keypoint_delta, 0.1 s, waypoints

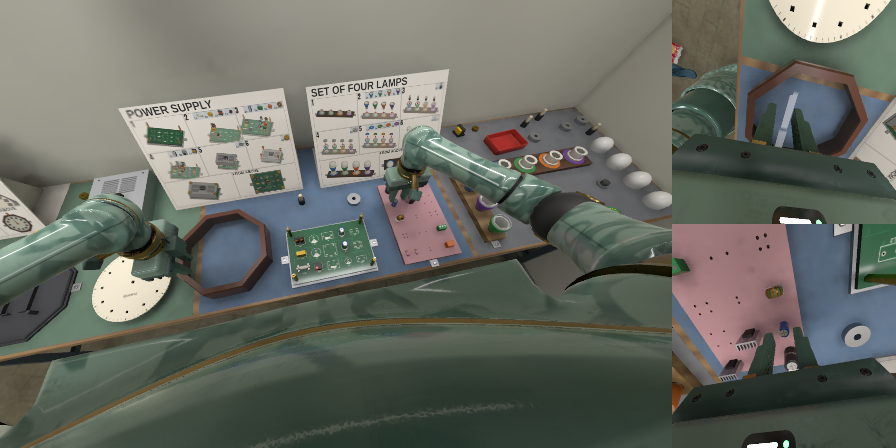R 190 576 387, -1 100 1, -98 0 -20, 27. L -358 518 156, -1 100 -1, -21 1 98, 23. Base. Camera 628, 0 89 45, 100 0 0

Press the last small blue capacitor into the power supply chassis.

R500528502500500499500500500 L501500499498500502498500502 B500500500
